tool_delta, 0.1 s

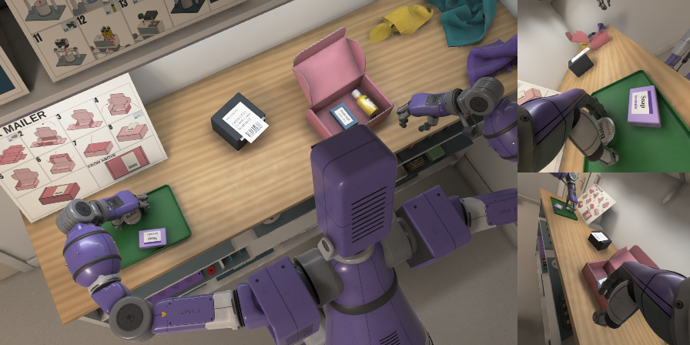R 427 1197 603, 0 100 0, -93 0 37, 31, tips 15 24 124, 23 70 125, 6 70 125, -10 40 67. L -340 1347 390, 0 100 0, -73 0 -68, 68, tips 15 -5 124, 23 -88 126, 6 -88 125, -10 -40 66. Base. Camera 1367, 1 93 36, 100 -1 0

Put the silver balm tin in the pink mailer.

R500500500500500500501t500500500m500500500r500500500 L500500500500500500493t500494500i500504500m500506500r500500500 B500500500
